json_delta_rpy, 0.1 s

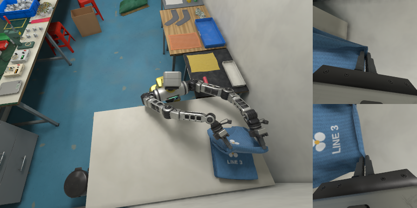R 648 157 1039, 90 26 -35, 39 -14 91, 5. L 715 349 1036, 92 2 -39, 39 -14 91, 6. Base. Camera 709 -298 1981, -47 11 -88, 31 95 -4

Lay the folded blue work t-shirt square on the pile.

{"right": {"position": {"x": 3.1, "y": -1.9, "z": -2.2}, "grip": 0.04}, "left": {"position": {"x": 3.6, "y": -1.1, "z": -2.1}, "grip": 0.05}}
